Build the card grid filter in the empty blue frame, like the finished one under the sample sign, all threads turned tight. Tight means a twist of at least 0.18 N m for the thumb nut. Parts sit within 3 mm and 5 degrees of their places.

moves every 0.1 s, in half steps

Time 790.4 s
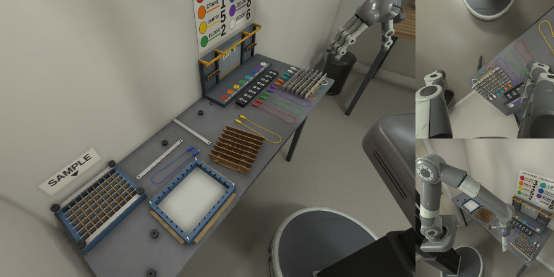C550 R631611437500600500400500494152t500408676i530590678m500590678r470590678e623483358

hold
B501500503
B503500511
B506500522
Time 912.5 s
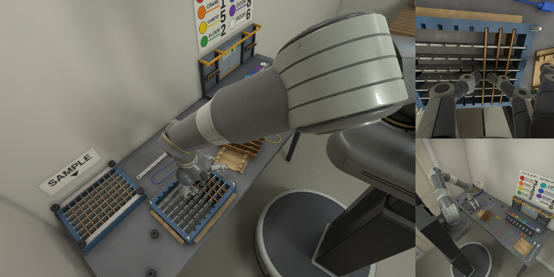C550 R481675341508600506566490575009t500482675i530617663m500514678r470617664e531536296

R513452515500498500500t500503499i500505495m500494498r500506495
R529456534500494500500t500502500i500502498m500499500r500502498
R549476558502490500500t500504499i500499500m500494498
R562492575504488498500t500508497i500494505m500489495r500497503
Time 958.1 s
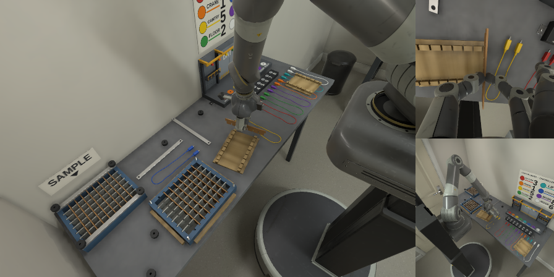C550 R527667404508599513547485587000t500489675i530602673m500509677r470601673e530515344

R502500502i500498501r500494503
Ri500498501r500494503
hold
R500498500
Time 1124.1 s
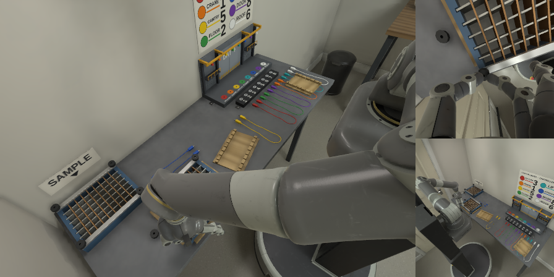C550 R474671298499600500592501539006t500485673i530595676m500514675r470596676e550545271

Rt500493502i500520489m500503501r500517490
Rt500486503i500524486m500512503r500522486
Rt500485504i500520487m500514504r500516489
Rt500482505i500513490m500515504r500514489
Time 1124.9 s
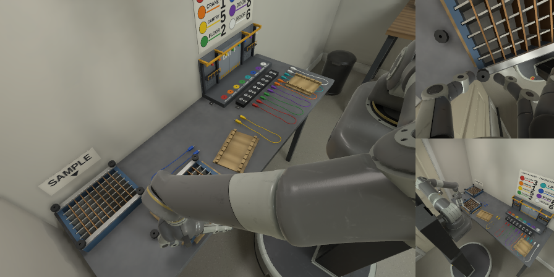C550 R473672298500600500592500539039t500465677i530625657m500528678r470625657e550546270

R502498502t500503500
Rt500508499
hold
R500500500500494500500t500505499
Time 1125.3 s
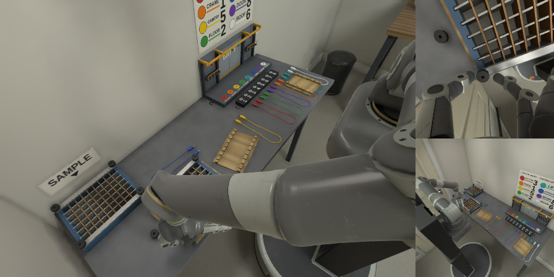C550 R473672298500600500592500539036t500468677i530625657m500527678r470625657e550546270

R498500500500460500500e493492509
R496500500500422500500
R496500500500406500500
R498498502500406500500
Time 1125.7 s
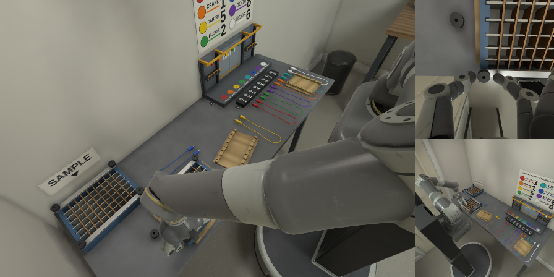C550 R473672298500600500561500579034t500470676i530625657m500527678r470625657e547542275

R500498500500406500500
R500498500500406500500e482474531
R500500500500406500500
R500500500500406500500
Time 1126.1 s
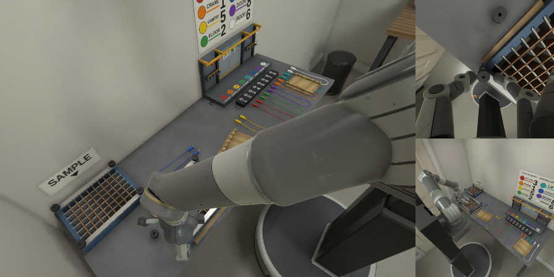C550 R473672298500600500492500600033t500471676i530625657m500527678r470625657e543535282

R500498500500406500500
R498500500500406500500
R500502500500408498500
R500504500500414498500e482490529
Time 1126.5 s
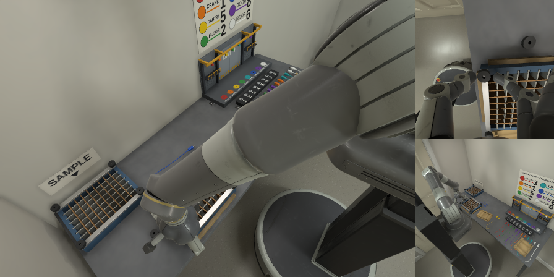C550 R472672298500600500427500568033t500471676i530625657m500527678r470625657e538530291

R498502500500448500500
R502502500500484500500
R502500500
hold
Rt500505500m500495500
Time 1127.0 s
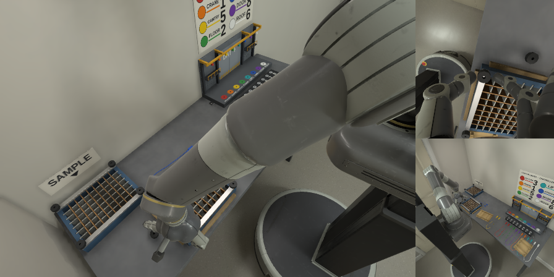C550 R472673298500600500413500548033t500471676i530625657m500527678r470625657e537529293

Rt500506500
Rt500506500m500494500
Rt500501500m500494500
Rt500506498i500499501m500491497r500499501
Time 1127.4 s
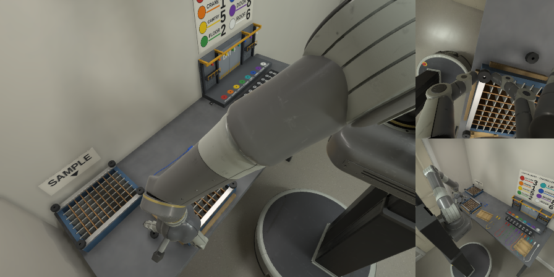C550 R472673298500600500413500549025t500474677i530625657m500522679r470625657e537529293

Rt500514495i500496504m500480492r500496504
R500500500500506500500t500522491i500492507m500471486r500492507
R500500500500530500500i500491507r500491507
R500500502500558500500t500523491i500492507m500470486r500492507
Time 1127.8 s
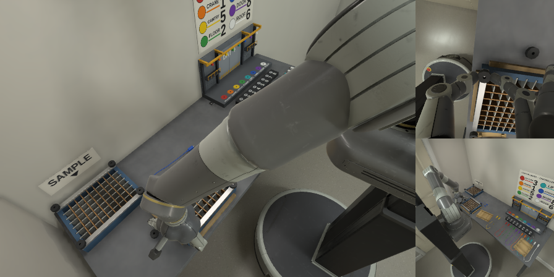C550 R473673298500600500422500563021t500476676i530616664m500520677r470616664e538530292

R500498500500570500500i500492506r500492506
R500498500500572500500i500492505r500492505
R502500500500572500500i500492505r500492505
R502498502500566502500i500494504m500470486r500494504
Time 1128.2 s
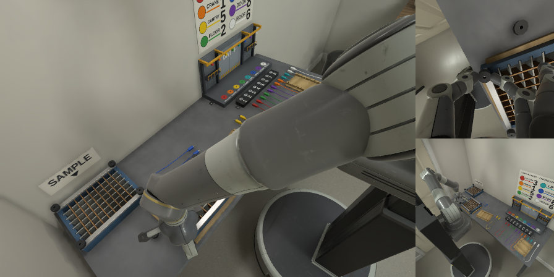C550 R472673298500600500466500594020t500477676i530607670m500520677r470607670e540533286

R500498500500540500500t500521492i500493504r500493504
R500500500500514500500
hold
Ri500497501r500497501
Ri500497501r500497501
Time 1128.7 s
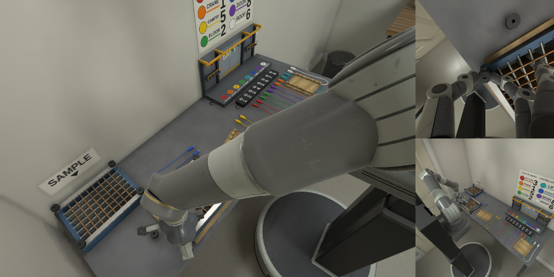C550 R472673298500600500477500597020t500477676i530599674m500520677r470599674e541534284

Ri500497501r500497501
Ri500496502r500496502
Rt500513496i500498501m500481493r500498501
Rt500502499i500501500m500496499r500501500
Rt500499500m500501500
Rt500497500i500502499m500502500r500502499
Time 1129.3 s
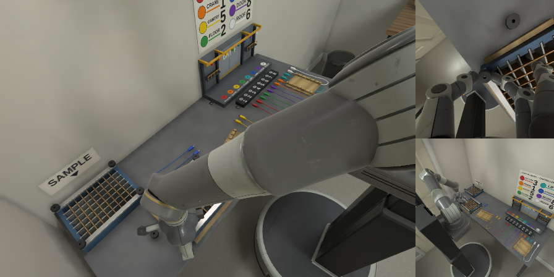C550 R472673298500600500477500597024t500475676i530598675m500523678r470598675e541534284

Rt500497500m500503500
Rt500495500i500505497m500505500r500505497
Rt500495500i500515491m500505500r500515491
Rt500497500i500516490r500516490
Ri500516489r500516489
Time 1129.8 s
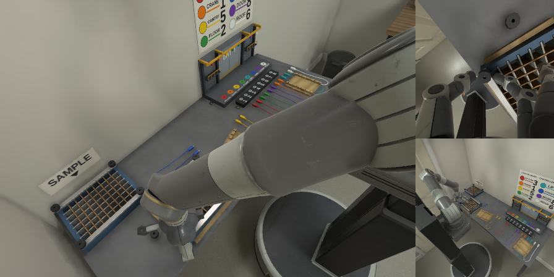C550 R472673298500600500478500597035t500470676i530610668m500528678r470610668e541534284

Ri500513490r500513490
R500494500i500510492r500510492
R502484500
R500472502500494500500
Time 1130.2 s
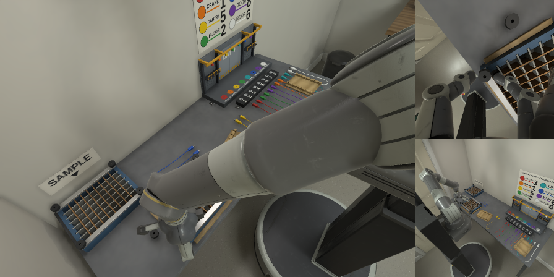C550 R472671298500600500478500597035t500470676i530623658m500529678r470623658e542533284

R494460502500480500500i500502499e509478507
R486460503500458500500r500501499
R478478504502430500500
R472492506502410500500
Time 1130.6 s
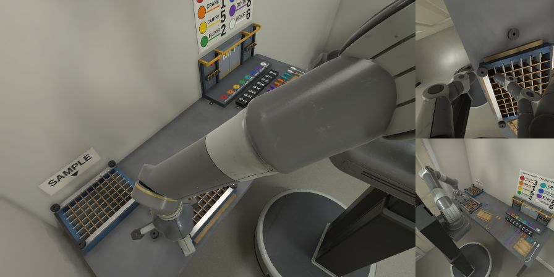C550 R470664298499600500447499585035t500470676i530625657m500529678r470624657e542528288

R471498508500404500500
R470498506500406500500
R472500506500406500500e473500540
R472500506500404500500e475500540
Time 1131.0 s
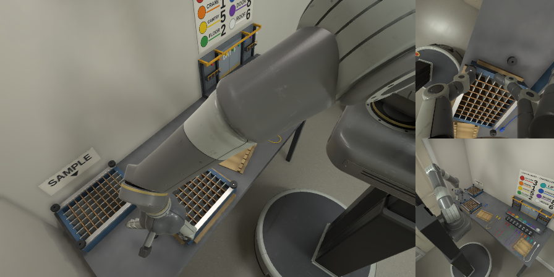C550 R463664300499600500403499525036t500470676i530625657m500529678r470624657e535527298

R471500508500404502500e473500544
R471500508500406502500
R472500506500406500500
R470500506498406500500
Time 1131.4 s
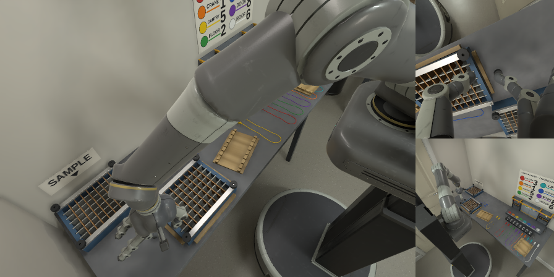C550 R456664301499600500412499452036t500470676i530625657m500529678r470624657e529527309

R471498508498406502500
R471498508498406502500
R472500506498406500500e479520540
R470502506498406500500
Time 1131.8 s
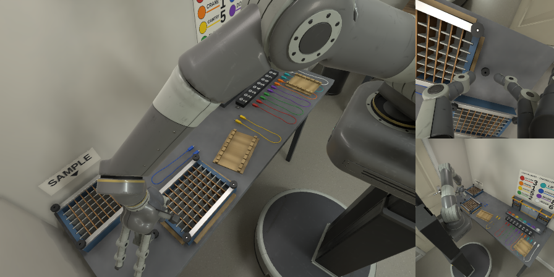C550 R450664303499600498468497405036t500470676i530625657m500529678r470624657e524530319

R470504506498406500500
R472510506500412500500
R478528506500430500500
R484538503498452500500
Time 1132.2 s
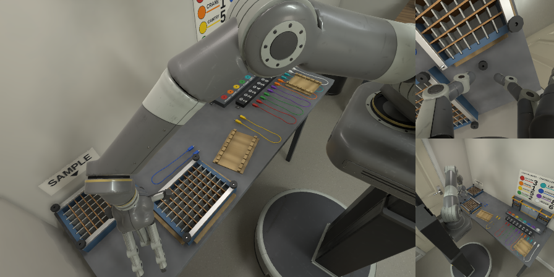C550 R444667304501600497533497406036t500470676i530625657m500529678r470624657e519538327

R494536500498478500500
R498524502500496502500
R502510498
R502502498
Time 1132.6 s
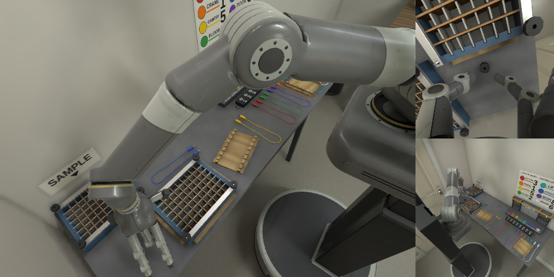C550 R443673304502600497542497409036t500470676i530625657m500529678r470624657e517543328

hold
hold
R502508502500508500500
R502520502500516500500
